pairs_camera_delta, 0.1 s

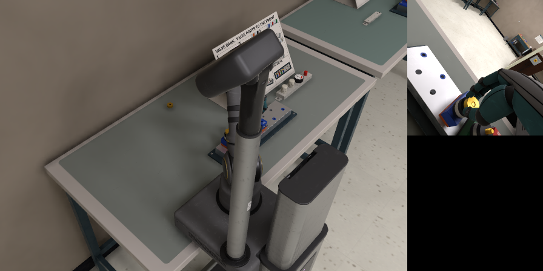R 205 -105 1580, 0 70 72, 85 38 -37, 16, tips 11 25 104, 20 50 105, 6 57 106. Base. Camera 1173, 0 -70 -71

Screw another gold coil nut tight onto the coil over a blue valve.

position x=+0 y=+0 z=+0 rotation rx=+0.0 ry=-1.8 rz=-1.7 grip=-16 thumb thumb_x=+7 thumb_y=+18 thumb_z=-6 index index_x=-2 index_y=-6 index_z=-2 middle middle_x=-1 middle_y=-13 middle_z=-5 | base forward=+0 left=+0 turn_left=+0.0
